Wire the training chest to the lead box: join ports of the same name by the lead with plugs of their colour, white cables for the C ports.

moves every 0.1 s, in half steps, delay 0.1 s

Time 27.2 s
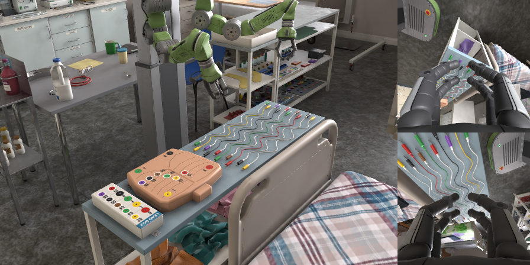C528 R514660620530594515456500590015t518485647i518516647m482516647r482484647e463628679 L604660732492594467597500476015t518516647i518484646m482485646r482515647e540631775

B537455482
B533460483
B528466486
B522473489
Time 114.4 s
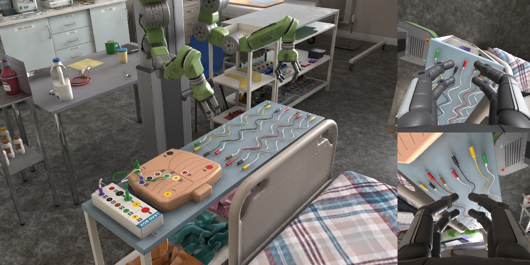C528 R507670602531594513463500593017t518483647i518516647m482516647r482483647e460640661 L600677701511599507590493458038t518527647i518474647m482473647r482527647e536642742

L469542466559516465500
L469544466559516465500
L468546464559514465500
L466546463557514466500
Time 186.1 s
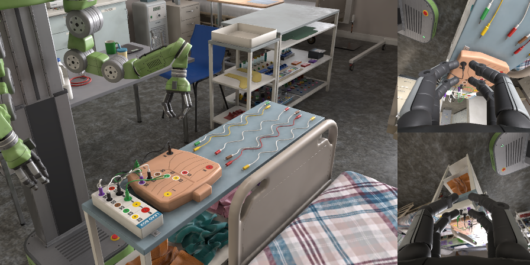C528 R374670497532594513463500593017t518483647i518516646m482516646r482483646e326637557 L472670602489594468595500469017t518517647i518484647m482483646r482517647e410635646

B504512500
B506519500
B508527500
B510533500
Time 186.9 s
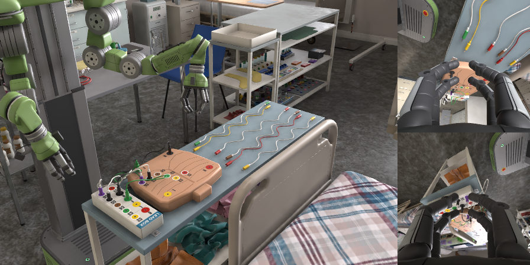C528 R393670508532594513462500593017t518483647i518516646m482516646r482483646e345637567 L492670613489594468595500469017t518517647i518484647m482483646r482517647e429635657

B518556500
B519559500
B520561501
B520564501
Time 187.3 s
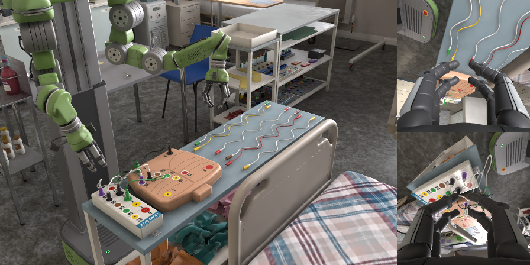C528 R416670520532594513462500593017t518483647i518516646m482516646r482483646e368637580 L514670625489594468595500469017t518517647i518484647m482483646r482517647e452635669

R500498503 B521565501
B521566500
B521566500
B521565500
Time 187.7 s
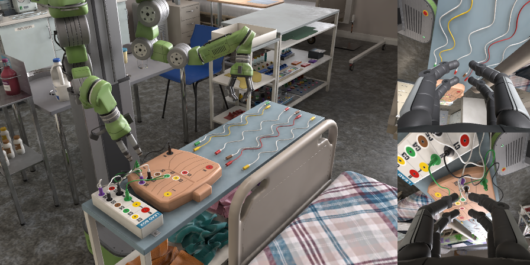C528 R446670537532594513462500593017t518483647i518516646m482516646r482483646e401637598 L544670642489594467595500469017t518517647i518484647m482483646r482517647e485635688

B520563501
B519561501
B519558500
B518555500
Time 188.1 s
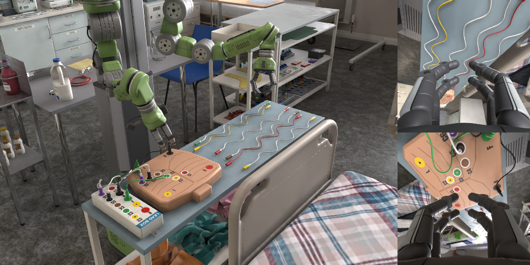C528 R472670552531594513462500593017t518483647i518516646m482516646r482483646e426637612 L570670657489594467595500469017t518517647i518484647m482483646r482517647e509635702

B516551500
B515546500
B513541500
B511536501
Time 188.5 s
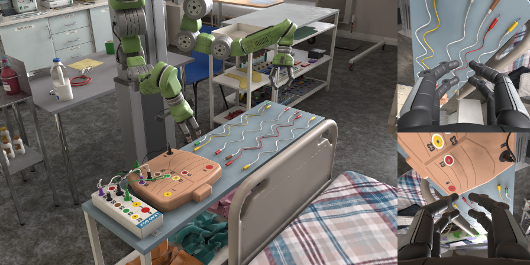C528 R490670562531594513462500593017t518483647i518516646m482516646r482483646e441637620 L588670667489594467595500469017t518517647i518484647m482483646r482517647e524635710

B509529501
B508523500
B506517500
B504511500
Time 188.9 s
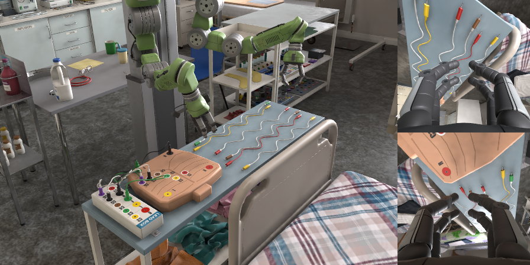C528 R504670569531594513462500593017t518483647i518516646m482516646r482483646e455637628 L601670675489594467595500469017t518517647i518484647m482483646r482517647e538635718

hold
hold
hold
hold
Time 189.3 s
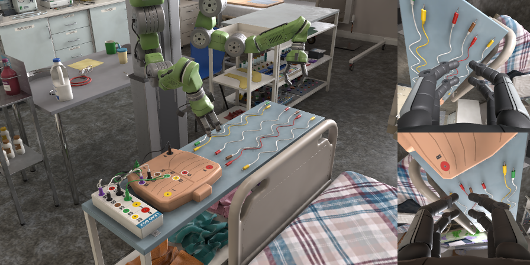C528 R505670570531594513462500592017t518483647i518516646m482516646r482483646e456637629 L603670675489594467595500469017t518517647i518484647m482483646r482517647e539635719

hold
hold
R511510512488496517500t500497500i500503500m500504500r500497500
R520522520477492535500t500491500i500509500m500509500r500491500
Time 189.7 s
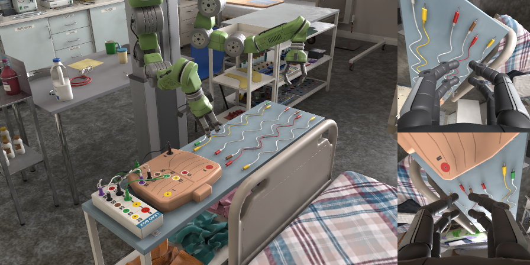C528 R505670570532594513462500592017t518483647i518516646m482516646r482483646e456637629 L602670675490594467595500469017t518517647i518484647m482483646r482517647e539635719

R527528529470490546500t500490500i500510500m500510500r500490500
R531534534464488552500
R535538536462488556500
R537540535461488558500
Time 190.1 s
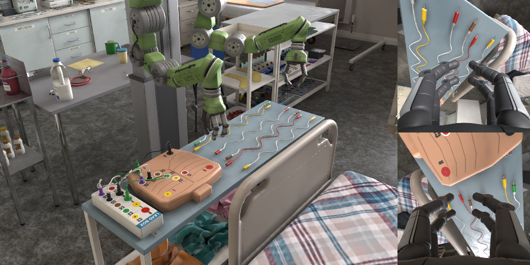C528 R510677575499600493454506589036t518474647i518526646m482525646r482474646e462637635 L603670675490594468595500469017t518517647i518484647m482483646r482517647e539635719

R538540534461486558500
R538542536462486556500
R536544538462486556500
R536546538462486556500
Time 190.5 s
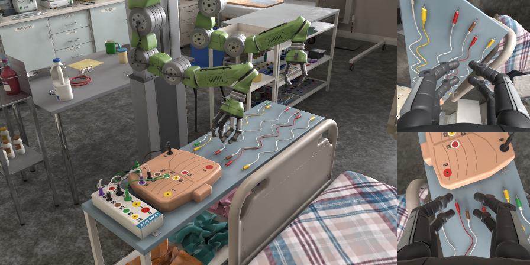C528 R517685581459584464442507581038t518473647i518527646m482527646r482473646e475638640 L603670675490594468595500469017t518517647i518484647m482483646r482517647e539635719

R535546536464488552500
R531542531467488545500
R524534525474490538500
R516526518481492527500
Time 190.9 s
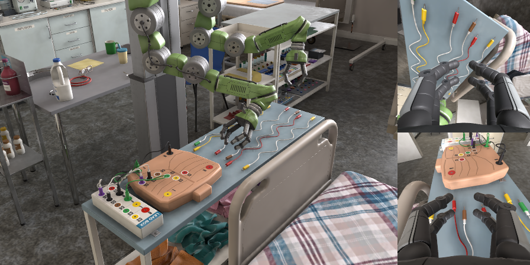C528 R526695589435544438432502573038t518473647i518527646m482527646r482473646e499638644 L603670675490594467595500470017t518517647i518484647m482483646r482517647e539635719

R506514511491496512500
R498504504500498503500
Re488522501 Le502498499
hold
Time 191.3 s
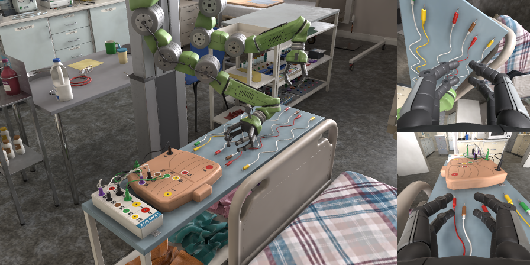C528 R528697591433534434430500571038t518473647i518527646m482527646r482473646e503640645 L603670675489594467595500469017t518517647i518484647m482483646r482517647e539635719

hold
hold
hold
hold
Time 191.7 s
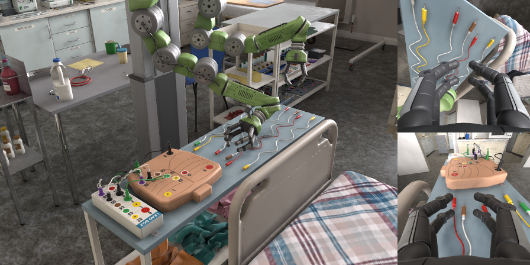C528 R527698591433534434430500571038t518473647i518527646m482527646r482473646e502641645 L603670675489594467595500469017t518517647i518484647m482483646r482517647e539635719

R494498499
hold
hold
hold
